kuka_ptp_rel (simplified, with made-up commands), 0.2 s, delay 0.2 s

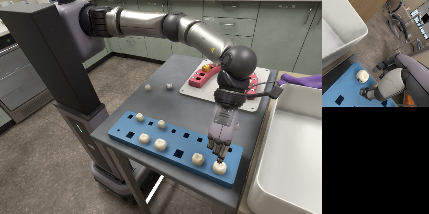R joints 78 76 -83 56 68 -67 50, -159 -693 87, 1 0 -100, -100 -5 -1, 27, tips 13 12 105, 13 67 105, 6 36 62, -8 33 55. Torso joints 775. Base. Camera -428 -746 477, 58 46 -67, 52 -84 -13

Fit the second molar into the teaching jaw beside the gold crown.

PTP_REL {A1 0.18, A2 0.35, A3 2.49, A4 -0.53, A5 -2.40, A6 1.62, A7 1.37}
GRIP(27.6)
